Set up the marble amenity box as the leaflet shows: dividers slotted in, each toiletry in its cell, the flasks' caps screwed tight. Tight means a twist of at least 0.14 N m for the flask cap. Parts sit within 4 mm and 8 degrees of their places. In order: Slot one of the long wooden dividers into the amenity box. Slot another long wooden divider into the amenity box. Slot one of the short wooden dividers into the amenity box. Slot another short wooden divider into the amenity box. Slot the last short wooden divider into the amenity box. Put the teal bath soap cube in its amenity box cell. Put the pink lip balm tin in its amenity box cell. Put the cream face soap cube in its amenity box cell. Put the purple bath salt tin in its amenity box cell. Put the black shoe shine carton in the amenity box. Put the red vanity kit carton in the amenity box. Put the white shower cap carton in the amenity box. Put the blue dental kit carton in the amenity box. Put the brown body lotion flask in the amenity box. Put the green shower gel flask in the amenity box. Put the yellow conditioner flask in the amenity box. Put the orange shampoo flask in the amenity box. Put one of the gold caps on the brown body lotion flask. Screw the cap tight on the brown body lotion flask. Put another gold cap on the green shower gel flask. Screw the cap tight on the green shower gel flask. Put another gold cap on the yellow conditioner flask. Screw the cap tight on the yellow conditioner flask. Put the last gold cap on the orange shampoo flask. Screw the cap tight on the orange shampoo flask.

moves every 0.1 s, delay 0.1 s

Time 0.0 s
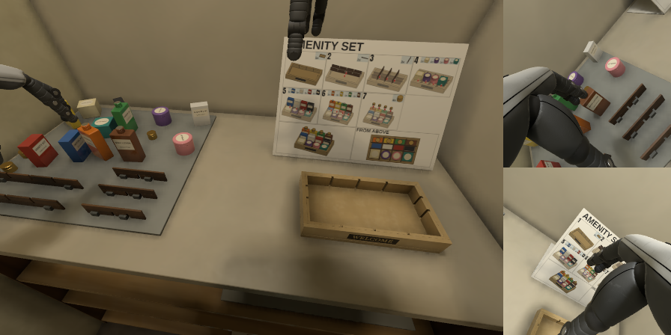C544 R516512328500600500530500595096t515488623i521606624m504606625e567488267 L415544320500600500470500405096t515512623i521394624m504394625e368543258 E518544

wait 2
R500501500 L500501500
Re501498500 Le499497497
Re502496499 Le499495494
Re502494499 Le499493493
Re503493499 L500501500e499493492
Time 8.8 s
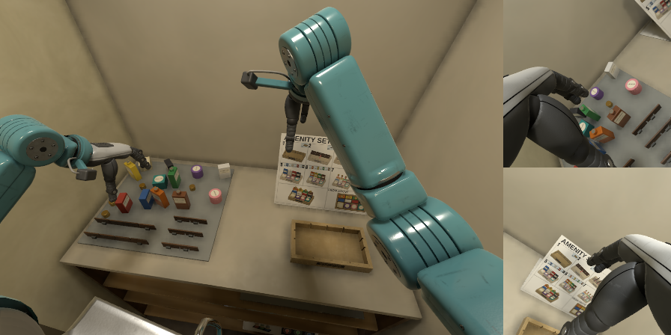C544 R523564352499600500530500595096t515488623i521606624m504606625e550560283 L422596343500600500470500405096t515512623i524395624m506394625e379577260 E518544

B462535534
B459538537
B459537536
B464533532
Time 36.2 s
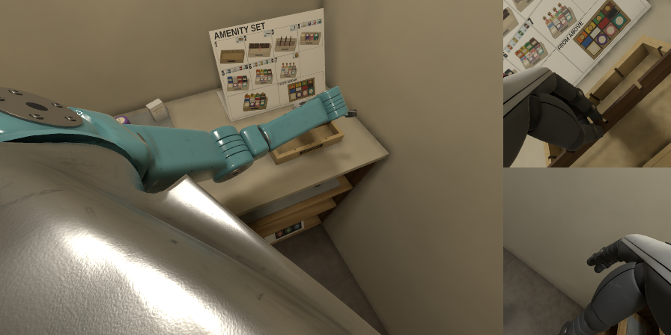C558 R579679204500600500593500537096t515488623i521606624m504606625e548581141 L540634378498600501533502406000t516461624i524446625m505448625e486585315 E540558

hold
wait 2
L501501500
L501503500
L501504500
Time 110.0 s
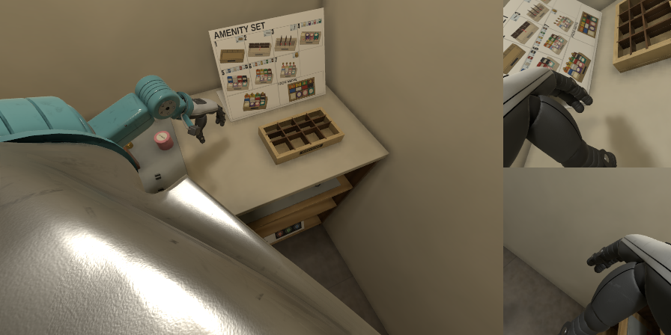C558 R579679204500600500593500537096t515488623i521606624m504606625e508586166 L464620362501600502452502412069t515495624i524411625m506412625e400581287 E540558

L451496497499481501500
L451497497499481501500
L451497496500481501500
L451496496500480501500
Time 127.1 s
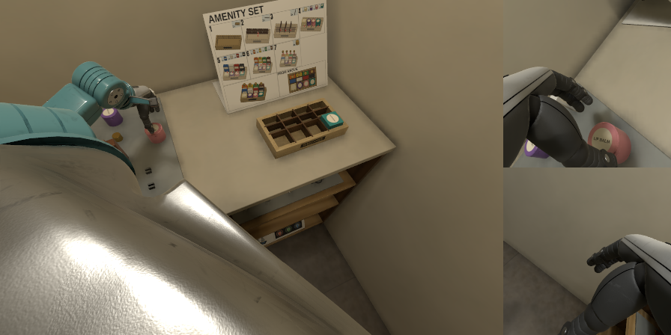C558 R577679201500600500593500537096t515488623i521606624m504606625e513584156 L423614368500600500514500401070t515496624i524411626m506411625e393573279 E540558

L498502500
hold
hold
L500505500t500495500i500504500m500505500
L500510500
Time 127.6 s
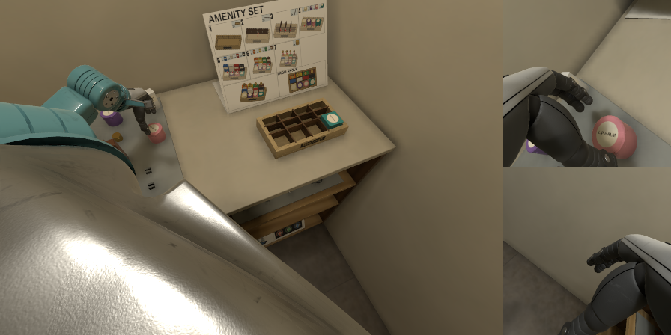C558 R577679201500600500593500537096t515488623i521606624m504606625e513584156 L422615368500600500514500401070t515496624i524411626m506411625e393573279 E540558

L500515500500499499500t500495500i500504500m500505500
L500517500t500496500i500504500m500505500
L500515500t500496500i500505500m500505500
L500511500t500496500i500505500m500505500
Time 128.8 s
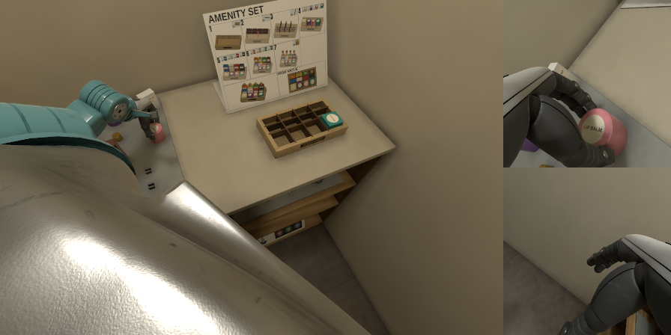C558 R577679201500600500593500537096t515488623i521606624m504606625e513584156 L422623368501600500515499401049t515489625i524426626m506425625e395576277 E540558

Lt501480497i499509498
Lt501480497i499510498m500510497
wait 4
Lt500480497
hold
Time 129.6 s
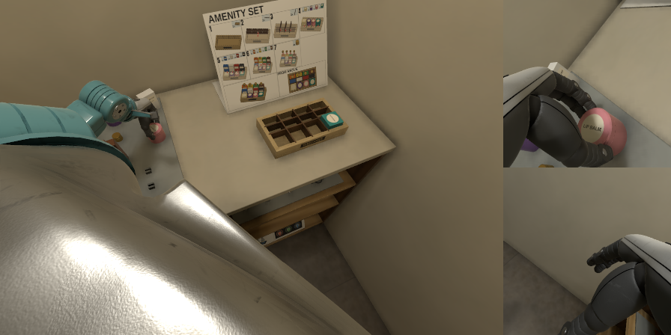C558 R577679201500600500593500537096t515488623i521606624m504606625e513584156 L422624368501600500515499401047t515487624i524426625m507426625e395576277 E540558

Lt500480497
hold
hold
hold
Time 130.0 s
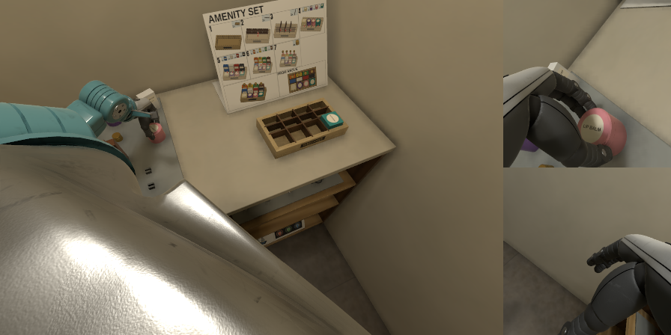C558 R577679201500600500593500537096t515488623i521606624m504606625e513584156 L422624368501600500515499401046t514487624i524426625m507425625e395576277 E540558

hold
L501493500
L505486501
L518480504
L533479508e503499525
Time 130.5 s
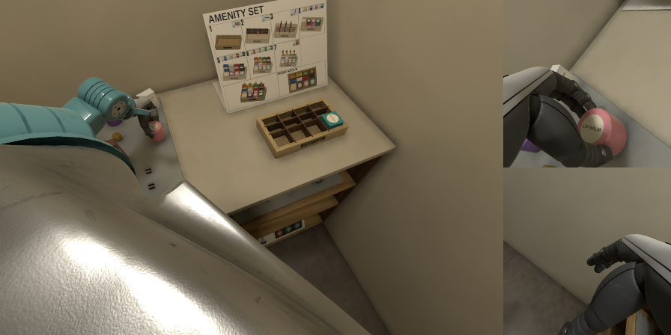C558 R577679201500600500593500537096t515488623i521606624m504606625e513584156 L424620368501600500515499401046t514487624i524426625m507425625e395576280 E540558

L546482511e507500536
L553486512
L556488512
L557488513
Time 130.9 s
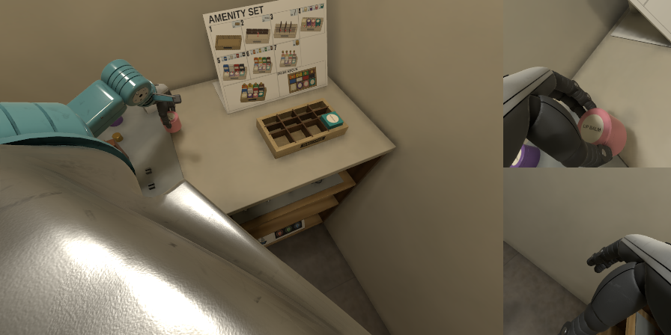C558 R577679201500600500593500537096t515488623i521606624m504606625e513584156 L443613373501600500515499401046t514487624i524426625m507425625e400577297 E540558

L556488512
L556489511500501500500
L556491509
L558493508
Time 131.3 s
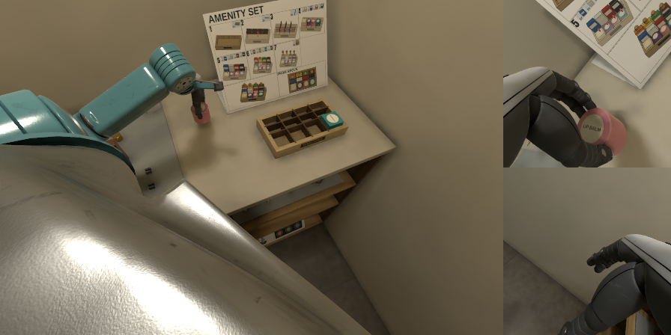C558 R577679201500600500593500537096t515488623i521606624m504606625e513584156 L466609378500600500515500401046t514487624i524426625m507425625e414578315 E540558

L559494505
L559495503501500500500
L559497501
L559499499
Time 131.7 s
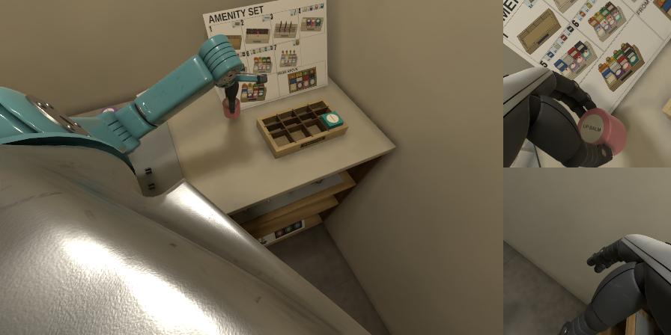C558 R577679201500600500593500537096t515488623i521606624m504606625e513584156 L491607380499600500515500401046t514487624i524426625m507425625e436583324 E540558

L559501496
L559503494500501500500
L558504493
L558505492
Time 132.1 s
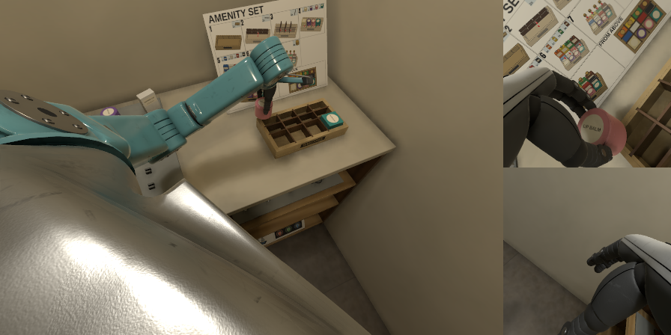C558 R577679201500600500593500537096t515488623i521606624m504606625e513584156 L515608379499600500515500401046t514487624i524426625m507426625e459584326 E540558

L557506491
L557506490
L554507491
L548508492e540487494
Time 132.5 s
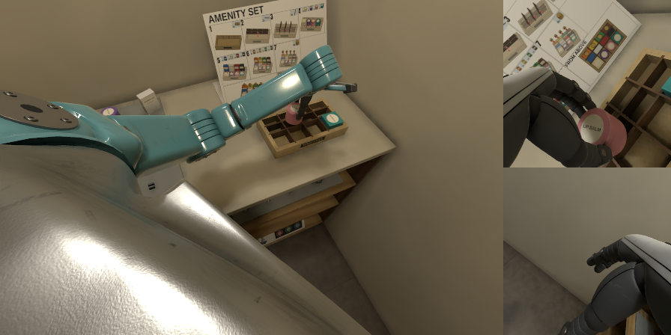C558 R577679201500600500593500537096t515488623i521606624m504606625e513584156 L539610375499600500514500401046t514487624i524426625m507426625e480581324 E540558

L532509494
L517510497
L506507499
hold
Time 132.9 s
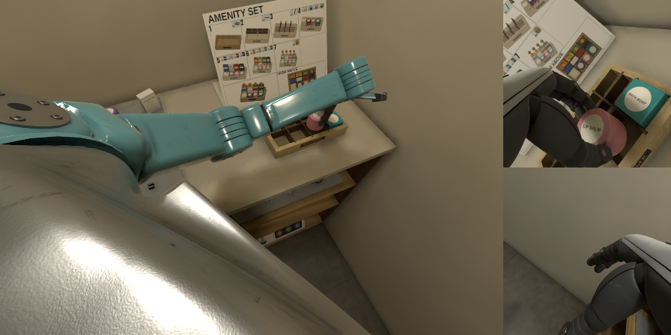C558 R577679201500600500593500537096t515488623i521606624m504606625e513584156 L551614373499600500514500401046t514487624i524426625m507426625e487578322 E540558

L500500500
hold
hold
L500501501
L501502502
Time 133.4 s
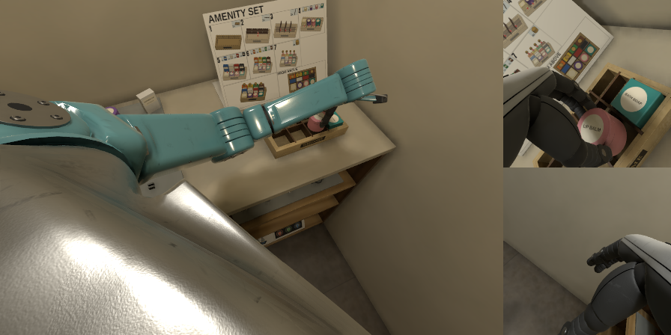C558 R577679201500600500593500537096t515488623i521606624m504606625e513584156 L551614373499600500514500401046t514487624i524426625m507425625e487578322 E540558

L501503502
L501504501
L500505500
L500506500
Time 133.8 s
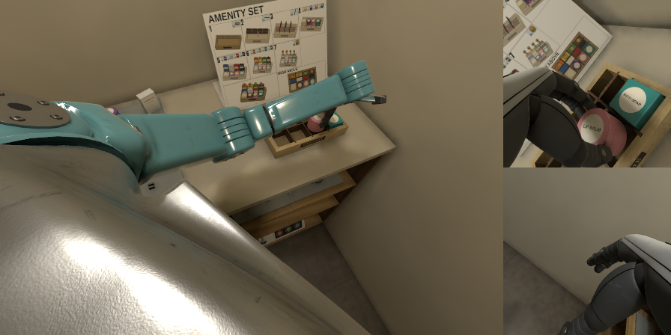C558 R577679201500600500593500537096t515488623i521606624m504606625e513584156 L551616374499600500514500401046t514487624i524426625m507425625e488578322 E540558

L500505500
L500505500
L500505499
L500505500
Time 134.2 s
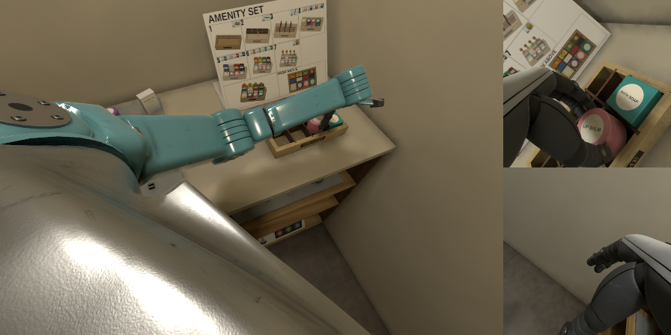C558 R577679201500600500593500537096t515488623i521606624m504606625e513584156 L551618374499600500514500401046t514487624i524426625m507425625e487579321 E540558

L500505500
L500505500
L500505500
L500505500
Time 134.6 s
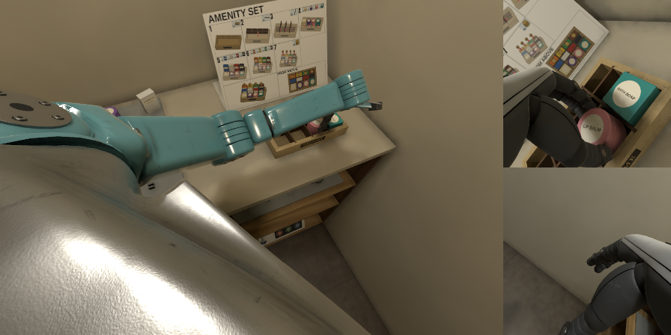C558 R577679201500600500593500537096t515488623i521606624m504606625e513584156 L551620374499600500514500401046t514487624i524426625m507425625e487579321 E540558

L500505500
L500505500
L500505500
L500505500
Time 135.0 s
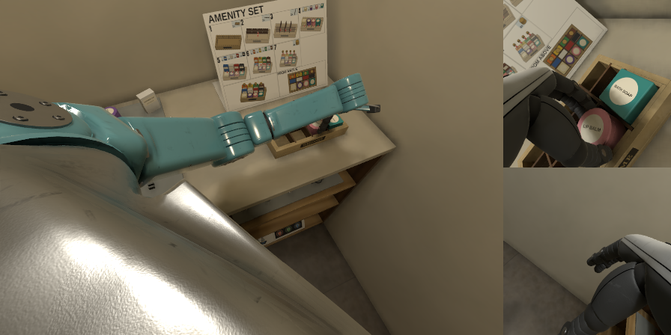C558 R577679201500600500593500537096t515488623i521606624m504606625e513584156 L552623374499600500514500401046t514487624i524426625m507425625e488580320 E540558

hold
hold
Lt502485498i499507499m500508498
Lt501495500i500502500m500503500
L500500500t500501500i500499500m500499500
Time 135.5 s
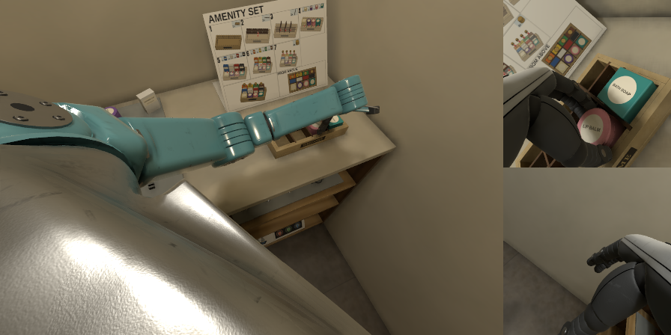C558 R577679201500600500593500537096t515488623i521606624m504606625e513584156 L552623374499600500514500401047t514488624i524426625m507425625e488580320 E540558

L500498500t500501500i500499500m500499500
L500492500t500501500i500498500m500498500
L498486500t500502500i500498500m500498500
L489481501t500505500i500493500m500493500
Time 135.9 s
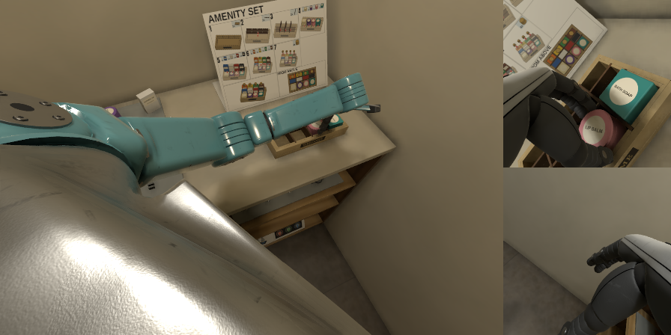C558 R577679201500600500593500537096t515488623i521606624m504606625e513584156 L551620374499600500514500401052t514490624i524424625m507423625e487579321 E540558

L478480501t501508500i500488500m500489500
L462484503500499500500t501505500
L450490503500498500500t501501500
L443495504499497501500e451511507
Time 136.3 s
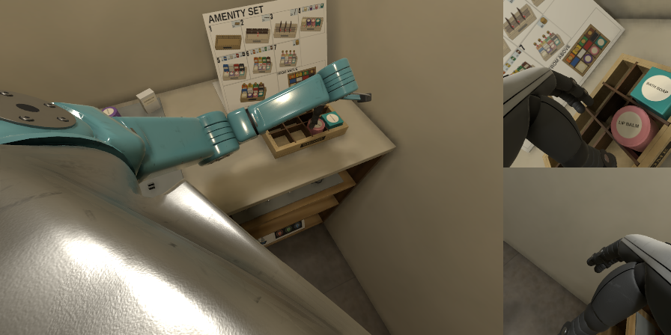C558 R577679201500600500593500537096t515488623i521606624m504606625e513584156 L537613375500600501515501401069t515496624i524412625m507412625e475583323 E540558

L442496504499496501500e450507505
L442496504500495500500
L442496504500494500500
L442497504499493501500
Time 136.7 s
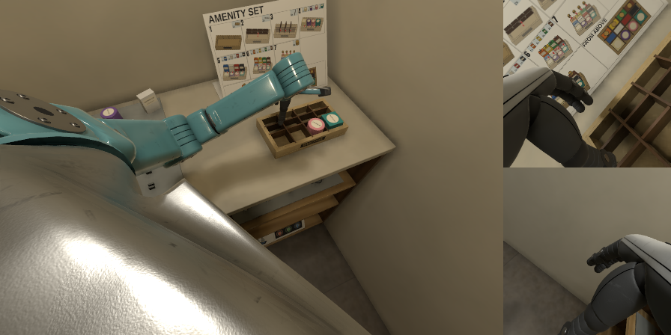C558 R577679201500600500593500537096t515488623i521606624m504606625e513584156 L513612376500600501522501402068t515495624i524412625m507412625e454586324 E540558

L442497504499493501500
L442496504500493501500
L442496504500493500500
L442496504500493500500e454490492
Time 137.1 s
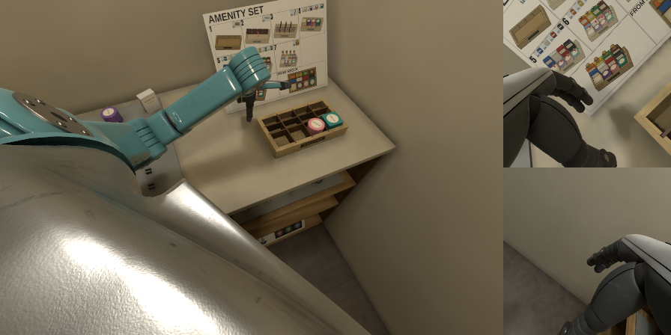C558 R577679201500600500593500537096t515488623i521606624m504606625e513584156 L489610377500600500532500405068t515495624i524412625m507412625e435586321 E540558

L443496504500493500500
L443496503500493501500
L442496503499493501500
L442496503499493501500
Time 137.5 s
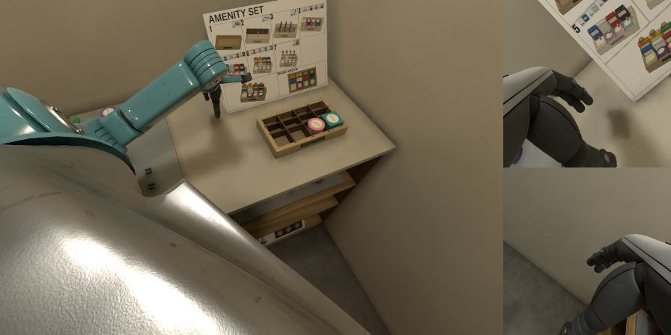C558 R577679201500600500593500537096t515488623i521606624m504606625e513584156 L465609379500600500541500409068t515495624i524412625m507412625e417581315 E540558

L442496502500493500500
L443496500500493500500
L442496499500493501500
L442496499500493501500
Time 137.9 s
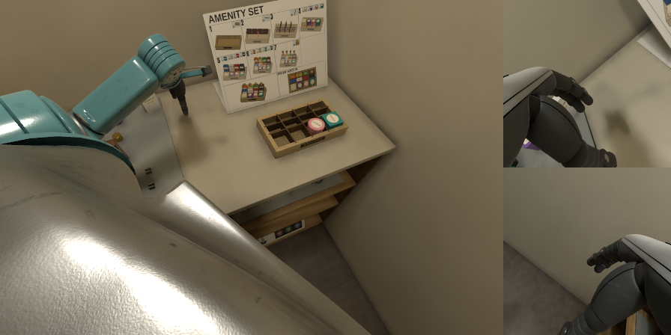C558 R577679201500600500593500537096t515488623i521606624m504606625e513584156 L440607379500600500549500413068t515495624i524412625m507412625e404577305 E540558

L442496498500493501500
L442496496500493501500
L442496495500493501500e487497475
L443496494500493500500e488496477
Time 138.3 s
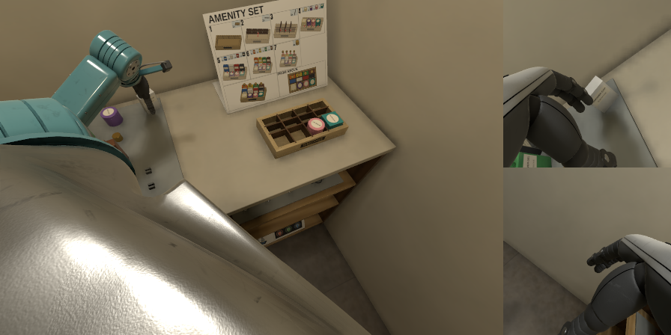C558 R577679201500600500593500537096t515488623i521606624m504606625e513584156 L416605377500600499558500418068t515495624i524412625m507412625e398576294 E540558

L443496494500493500500e490496479
L443496493500493501500
L443496492500493501500
L443496491500493501500
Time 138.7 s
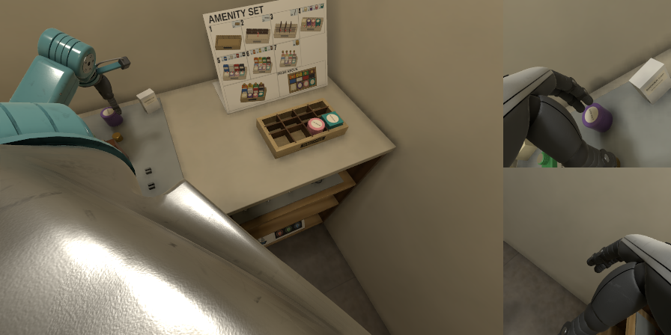C558 R577679201500600500593500537096t515488623i521606624m504606625e513584156 L392603374500600499565499424068t515495624i524412625m507412625e395574286 E540558

L443497491501493501500
L443497492501493501500
L443496492500492501500e493491496
L443495492500493500500e492488499
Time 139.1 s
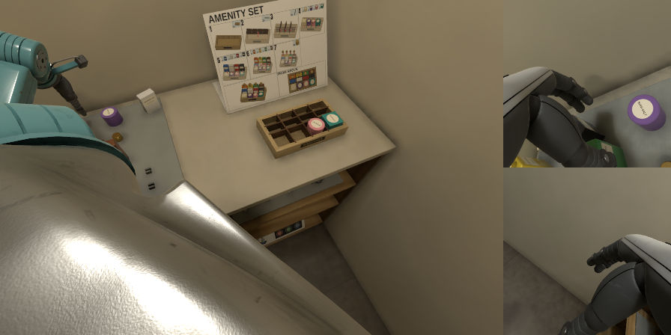C558 R577679201500600500593500537096t515488623i521606624m504606625e513584156 L368602370500600500573500432068t515495624i524412625m507412625e392572283 E540558

L443496491500493500500
L443496491500494501500
L443496492500494501500
L443496492500495501500
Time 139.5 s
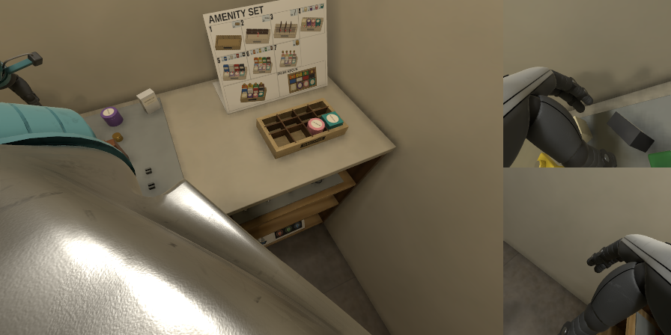C558 R577679201500600500593500537096t515488623i521606624m504606625e513584156 L344600367501600499579499438068t515495624i524412625m507412625e390567285 E540558

L443497492500497501500
L446500492500498501500
L451503493
L466507496
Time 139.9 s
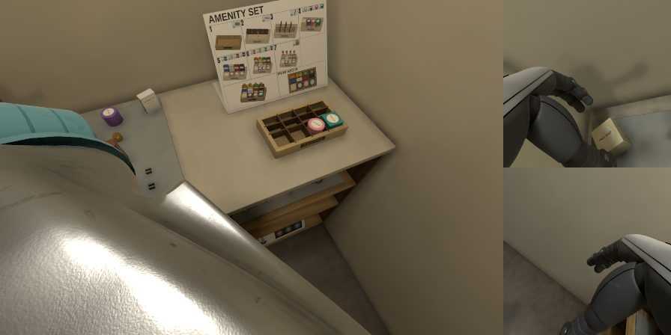C558 R577679201500600500593500537096t515488623i521606624m504606625e513584156 L322600363501600499581499441068t515495624i524412625m507412625e387558293 E540558

L481508498
L492506499
hold
hold
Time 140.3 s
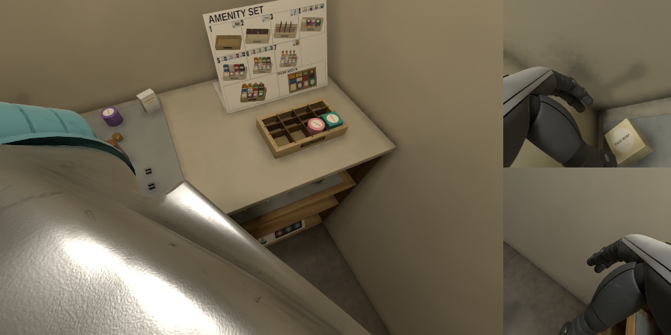C558 R577679201500600500593500537096t515488623i521606624m504606625e513584156 L317602362500600499581499441068t515495624i524412625m507412625e387555297 E540558

hold
R500502500 L500503501
R500509500e494509507 L500509501e502511502
R500518499e491518512 L500517500e504522504
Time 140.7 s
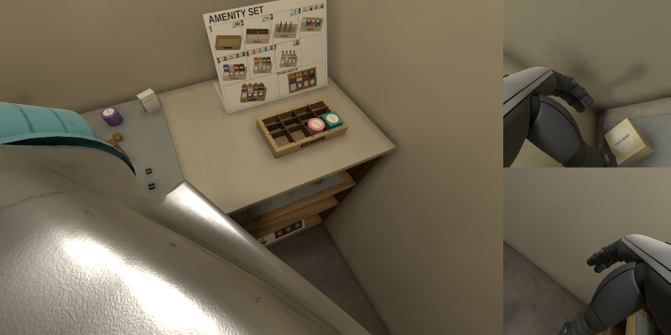C558 R577679201500600500593500537096t515488623i521606624m504606625e512584157 L317603362500600500581500441068t515495624i524412625m507412625e388556297 E540558

R499523500e492522512 L500523500e505528505
R500523500e495522511 L500523501e505526506
R500521500e496520509 L500521500e504524505
R500514500e496514508 L500514500e504517504
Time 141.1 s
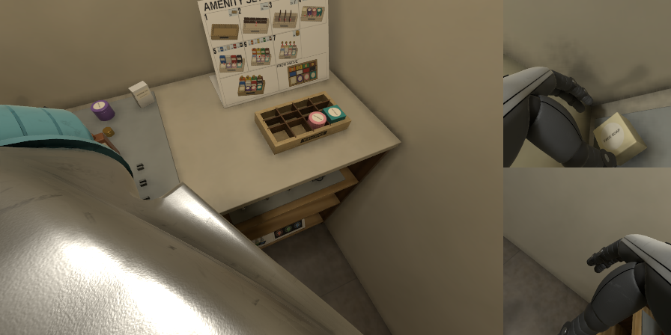C558 R575679199500600500593500537096t515488623i521606624m504606625e507583159 L315602360500600500581500441068t515495624i524412625m507412625e388556297 E540558

Re497506506 L500506500
hold
hold
hold
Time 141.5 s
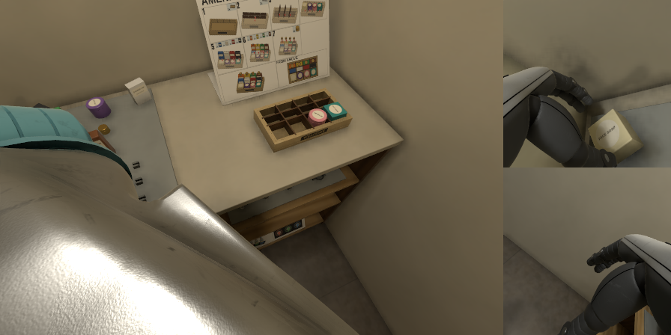C558 R575679198500600500593500537096t515488623i521606624m504606625e506583160 L314602360500600500581500441068t515495624i524412625m507412625e388557297 E540558

hold
L500505500t500495500i500504500m499505500
L500511500501501501500t500494500i500505500
L500516500i500505500m500505500
L500518500t500495500i500505500m500505500
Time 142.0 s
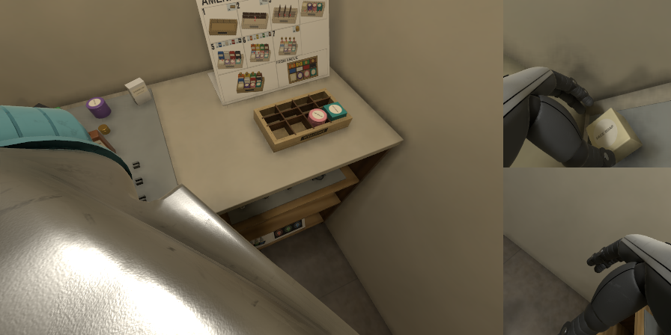C558 R575679198500600500593500537096t515488623i521606624m504606625e506583160 L314605360499600500580501441060t515491624i524416625m506416625e388558297 E540558

L500515500t500496500i500505500m500505500
L500511500t500496500i500505500m500505500
L500506501t500501500i500505500m500505500
Li500505500m500501500
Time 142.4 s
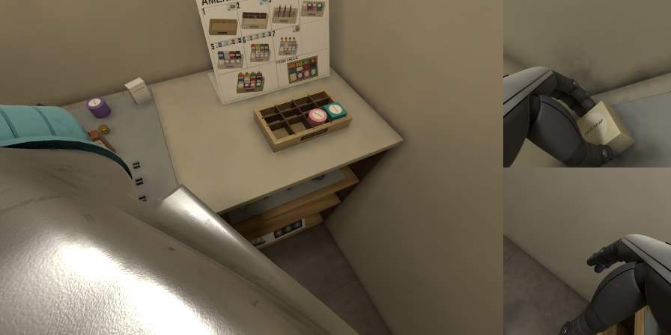C558 R574679198500600500593500537096t515488623i521606624m504606625e506583160 L314611360499600500580501440051t515488624i524422625m506422625e389559299 E540558

Lt500496500i499501500m500501500
Lt501487499i499503500m500504499
Lt501481498i499506499m500508498
Lt501481497i499508498m500509497
Lt501480497i499510498m500511497
hold
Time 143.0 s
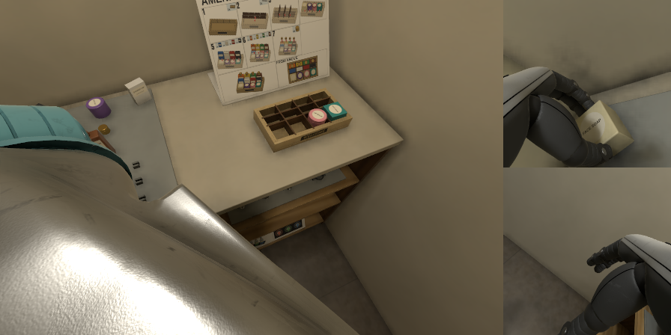C558 R575679198500600500593500537096t515488623i521606624m504606625e506583160 L314611360499600500580501440048t515486624i524423625m507423625e389559299 E540558

hold
Lt502481497
hold
Lt501480497m499510498
hold
hold
Lt500480497
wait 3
R500498501 L500499500
R501492501e498494501 L500493499e499493499
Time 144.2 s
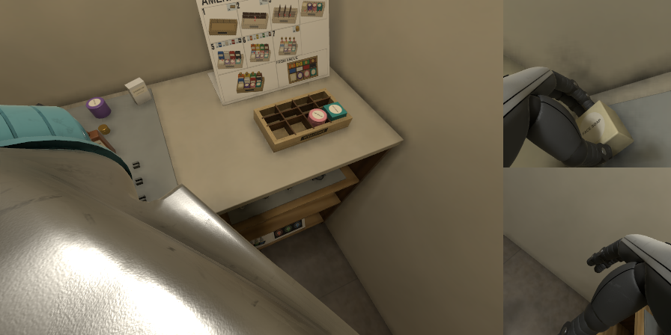C558 R575678198500600500593500537096t515488623i521606624m504606625e506583160 L315611360499600500580501441048t515486624i523423625m506423625e389559299 E540558

R501484501e497487502 L500485499e499485498
R501477500e496481501 L500476500e498479498
R500473500e495478499 L500472500e497478497
R500474500e495478499 L500473500e497478497
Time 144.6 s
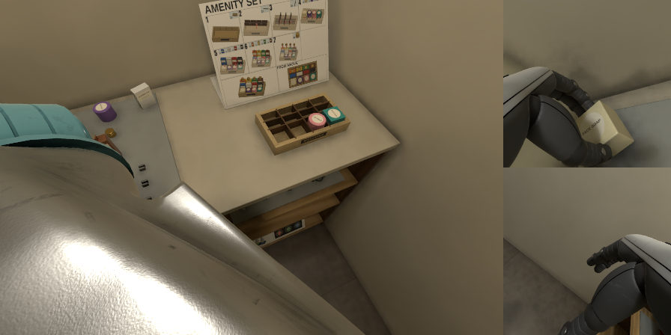C558 R577677201500600500593500537096t515488623i521606624m504606625e506584162 L316610362499600500580501441048t515486624i523423625m506423625e390560299 E540558

R499476500e497479500 L500475500e498478498
R499477500e497479500 L500476500e498478498
R500477499e497479500 L500476500e498478499
R500478499e497480500 L500477500e499478499
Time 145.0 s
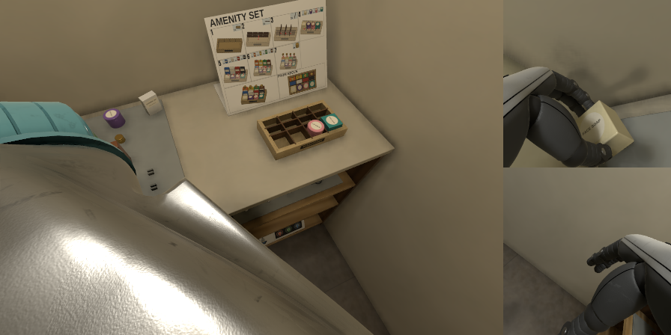C558 R578677203500600500593500537096t515488623i521606624m504606625e507585164 L318610364499600500580501441048t515486624i523423625m506423625e391560300 E540558

R500481500e498481501 L501480500e499479500
R500487500e500485503 L501487501e500482501
Re500493503 L500495500
R500499500 L500499500
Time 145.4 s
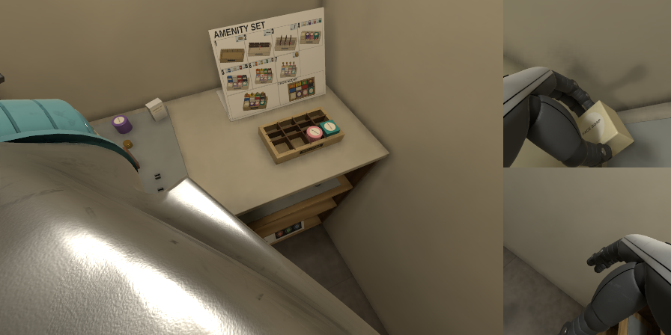C558 R579679204500600500593500537096t515488623i521606624m504606625e508587167 L319612365499600500580501440048t515486624i523423625m506423625e392561302 E540558

hold
hold
hold
L501492500
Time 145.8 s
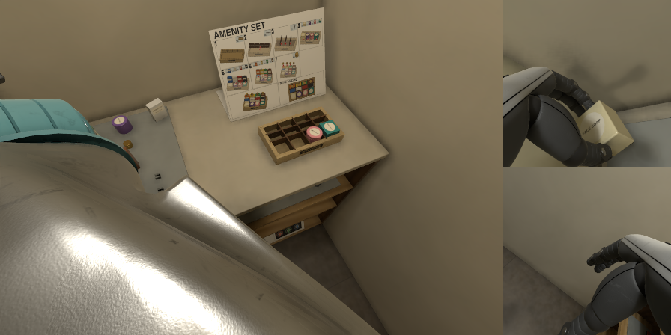C558 R579679204500600500593500537096t515488623i521606624m504606625e507586166 L319611365499600500580501441048t515486624i523423625m506423625e392561302 E540558

L504485500
L516479500
L530477499500501500500
L544484499500503500500
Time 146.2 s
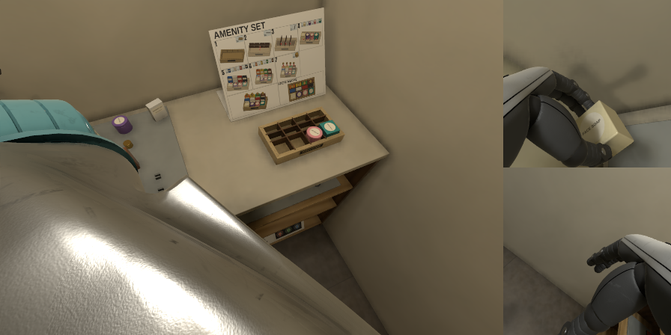C558 R579679204500600500593500537096t515488623i521606624m504606625e507586166 L325604365499600501580501440048t515486624i523423625m506423625e392566296 E540558

L553493499500505499500
L557501499499509499500
R500500500 L558504499499513499500
L558506499500516499500
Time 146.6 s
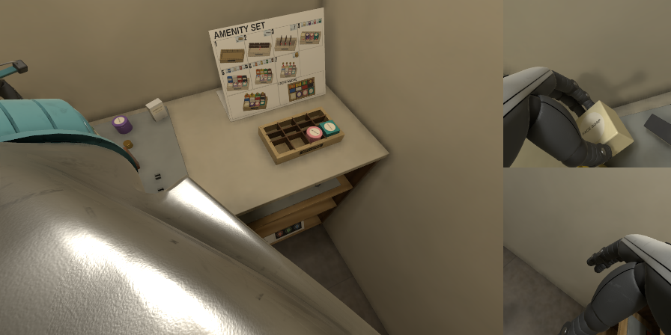C558 R579679204500600500593500537096t515488623i521606624m504606625e507586166 L348602365498600500572501431048t514486624i523423625m506423625e397577286 E540558

L558507499500518498500
L557507499500520499500
L557507499499521499500
L557507500499521499500
